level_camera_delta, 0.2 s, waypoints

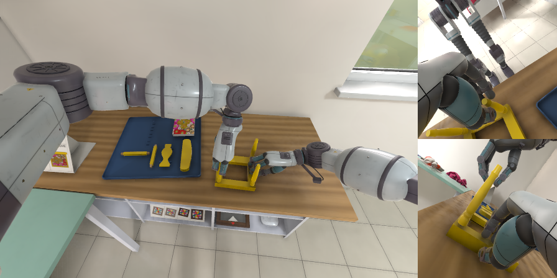R 208 650 429, -56 82 6, -82 -57 7, 18, tips 21 38 153, 30 77 154, 6 77 154. L 44 529 390, 1 98 18, 15 -18 97, 16, tips 22 -40 153, 34 -76 154, 9 -76 154. Base. Head 6 46. Camera 685, 0 72 70, 100 0 0

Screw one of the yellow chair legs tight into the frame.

R501507499499501500496t500500500i500500501m501493499 L497502501500439498501t500500500i500499501m501500500 B500500500
